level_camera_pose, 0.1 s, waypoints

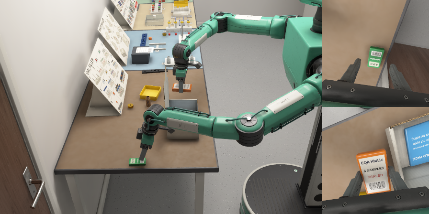R 64 962 1531, 0 100 1, -19 1 -98, 57. L -130 1009 1094, -31 95 1, -2 0 -100, 66. Base. Camera 1075, -3 58 82, 100 5 0
R516740633500600501481501402057 L468752523469595501498500400066 B500500500

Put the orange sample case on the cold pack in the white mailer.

R515741615499600500488500401051 L468752524469595501498500400066
